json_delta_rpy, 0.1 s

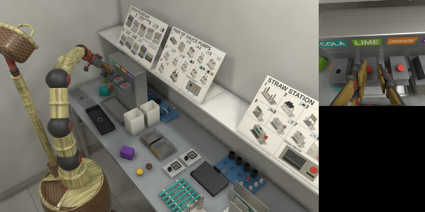R 561 446 347, 62 0 -78, -1 -100 0, 26. Base. Camera -140 -1034 1398, 46 60 -65, 79 -62 -2

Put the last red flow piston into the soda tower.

{"arm": {"position": {"x": -0.9, "y": -18.7, "z": 4.8}, "rotation": {"roll": 0.2, "pitch": 0.1, "yaw": -0.1}}}
